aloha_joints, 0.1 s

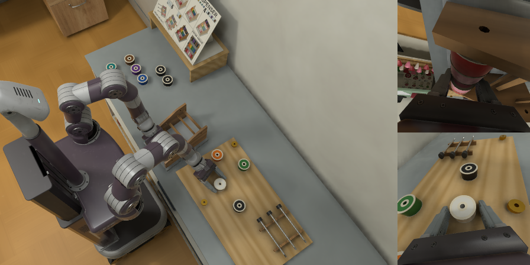R joints -14 25 71 67 95 -54 160, 454 -280 27, 30 -76 -58, -93 -36 -1, 69. L joints -19 8 56 110 -65 -33 1, 322 -17 61, 14 -58 -81, 99 12 8, 55. Torso joints 639. Base. Camera 86 -603 1548, 26 35 -90, 83 -55 2
[-0.326, 0.141, 0.979, 1.918, -1.138, -0.585, 0.015, 0.58, -0.236, 0.439, 1.233, 1.167, 1.651, -0.948, 2.787, 0.73, 0.639, 0.000, 0.000, 0.000]

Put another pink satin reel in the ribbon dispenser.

[-0.326, 0.142, 0.976, 1.919, -1.141, -0.584, 0.018, 0.74, -0.236, 0.445, 1.227, 1.164, 1.663, -0.951, 2.781, 0.49, 0.639, 0.000, 0.000, 0.000]
